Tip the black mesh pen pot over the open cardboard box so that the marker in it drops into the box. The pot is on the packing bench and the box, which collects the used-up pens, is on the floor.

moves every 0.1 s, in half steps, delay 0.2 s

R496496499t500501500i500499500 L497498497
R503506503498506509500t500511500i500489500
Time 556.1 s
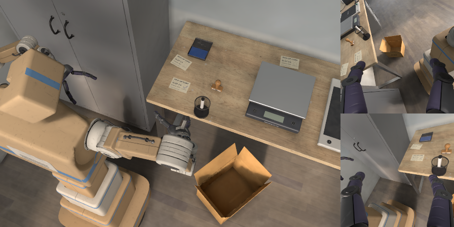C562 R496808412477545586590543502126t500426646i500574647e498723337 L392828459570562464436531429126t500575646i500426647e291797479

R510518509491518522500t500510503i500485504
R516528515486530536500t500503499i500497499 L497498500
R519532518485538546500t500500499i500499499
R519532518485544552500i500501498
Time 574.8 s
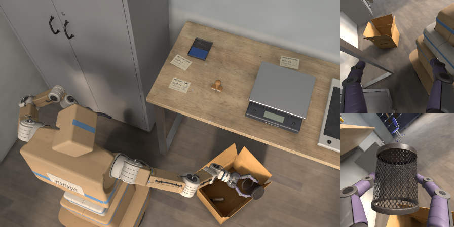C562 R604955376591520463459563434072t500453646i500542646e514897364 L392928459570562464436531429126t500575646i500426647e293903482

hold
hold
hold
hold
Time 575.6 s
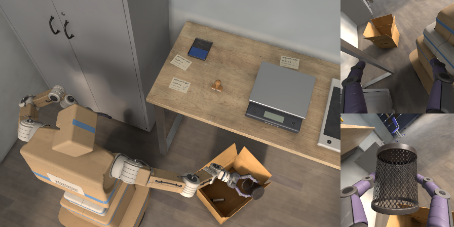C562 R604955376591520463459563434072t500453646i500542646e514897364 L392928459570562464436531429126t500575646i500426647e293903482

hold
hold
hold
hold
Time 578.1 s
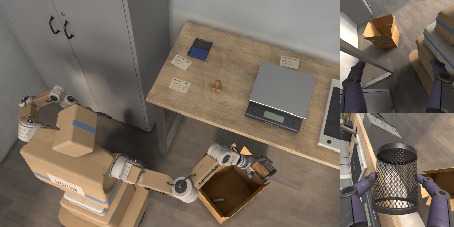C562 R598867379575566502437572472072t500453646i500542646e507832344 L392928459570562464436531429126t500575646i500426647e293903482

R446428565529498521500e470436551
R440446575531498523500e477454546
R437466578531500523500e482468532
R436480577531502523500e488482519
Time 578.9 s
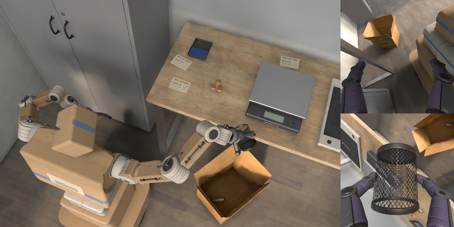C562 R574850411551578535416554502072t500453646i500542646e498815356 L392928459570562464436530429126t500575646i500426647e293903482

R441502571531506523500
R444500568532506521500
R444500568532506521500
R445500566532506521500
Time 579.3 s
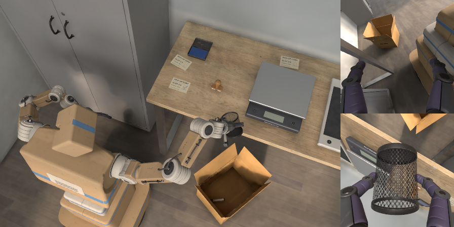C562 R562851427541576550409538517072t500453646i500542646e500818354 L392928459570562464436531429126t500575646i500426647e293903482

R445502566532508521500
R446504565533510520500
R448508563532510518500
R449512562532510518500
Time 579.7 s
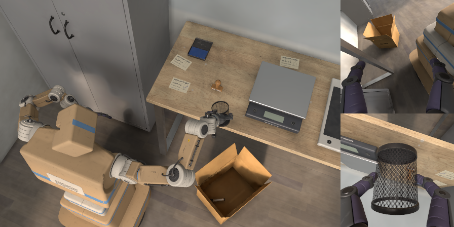C562 R550852442534569564406518529072t500453646i500542646e505825352 L392928459570562464436531429126t500575646i500426647e293903482

R445524566528508514500
R442536569520506510500
R446550562513504506500
R458562549
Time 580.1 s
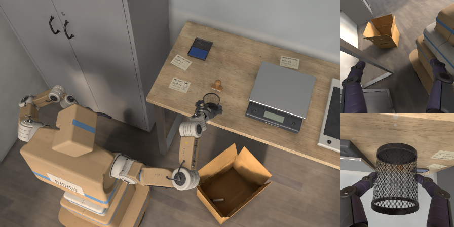C562 R539857456532559574407502538072t500453646i500542646e509831353 L392928459570562464436531429126t500575646i500426647e293903482

R476560527
R488552510
R493540502
R496532499
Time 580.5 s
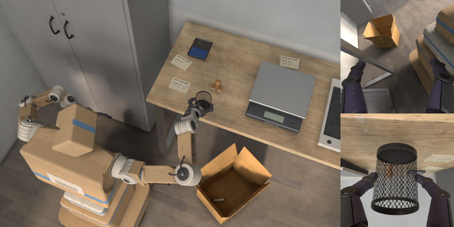C562 R534869464532558575408500539072t500453646i500542646e512834356 L392928459570562464436531429126t500575646i500426647e293903482

R499526499
R499522499
R497512497
hold
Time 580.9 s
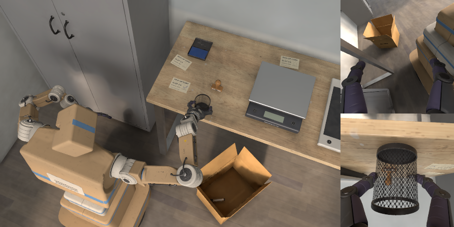C562 R533876464531558576408500538072t500453646i500542646e513837356 L392928459570562464436531429126t500575646i500426647e293903482

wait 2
R499498499t500511500i500483498
Rt500504500i500494500
Rt500499500i500501500
Rt500497500i500503500
Rt500495500i500504500
Rt500482500i500519500
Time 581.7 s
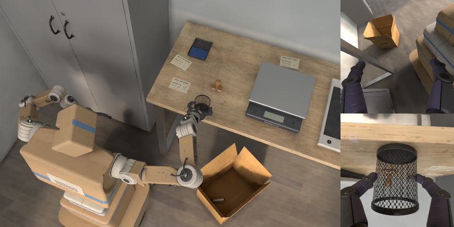C562 R533877464531557576408500538076t500451646i500544647e514838356 L392928459570562464436531429126t500575646i500426647e293903482

Rt500485500i500521500
Ri500515500
hold
Rt500499500
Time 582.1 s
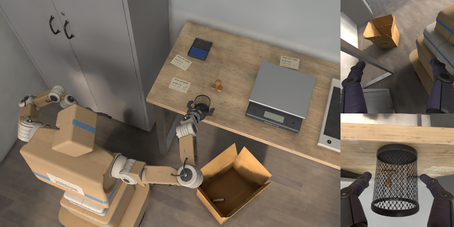C562 R533877464531558576408500538106t500436646i500559647e514838356 L392928459570562464436531429126t500575646i500426647e293903482

hold
hold
R496494496
R490480478t500501500
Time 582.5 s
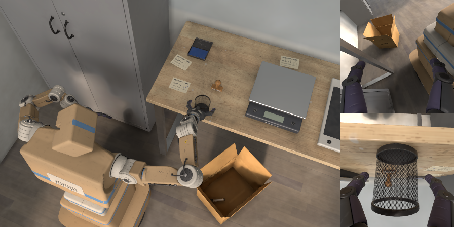C562 R533877464531558576408500538115t500434646i500565647e514838356 L392928459570562464436531429126t500575646i500426647e293903482

R480462457
R473446440
R470434432
R470426432
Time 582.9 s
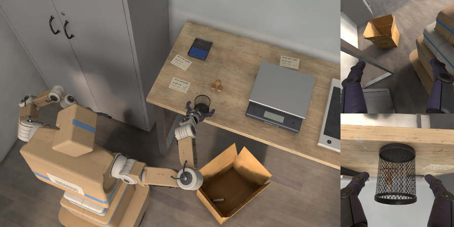C562 R531872458531557576408500538114t500435646i500565647e513841350 L392928459570562464436531429126t500575646i500426647e293903482

R473424438
R478432450e475468471
R483444463e469460472
R489466479e478472483
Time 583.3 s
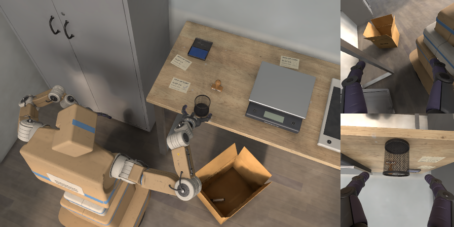C562 R526859446531557576408500538114t500435646i500565647e511840345 L392928459570562464436531429126t500575646i500426647e293903482

Re491488495
R499496499
hold
hold
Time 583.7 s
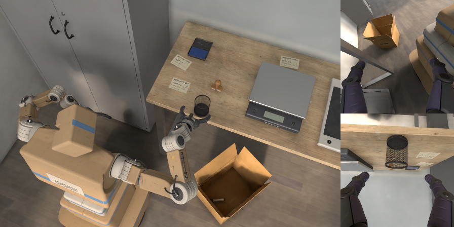C562 R524852441531557576408500538114t500435646i500565647e507835341 L392928459570562464436531429126t500575646i500426647e293903482

hold
hold
hold
hold
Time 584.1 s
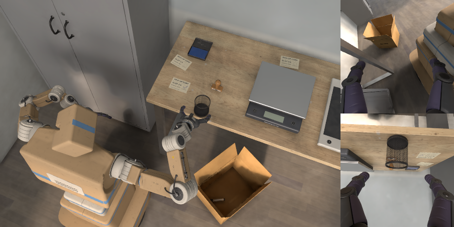C562 R524852441531558576408500538114t500435646i500565647e507835341 L392928459570562464436531429126t500575646i500426647e293903482

hold
hold
hold
hold
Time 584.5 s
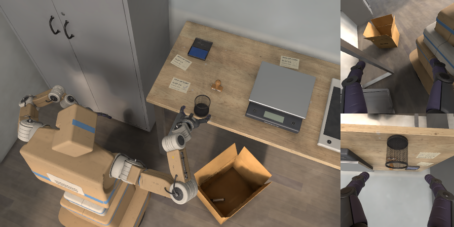C562 R524852441531557576408500538114t500435646i500565647e507835341 L392928459570562464436531429126t500575646i500426647e293903482

done
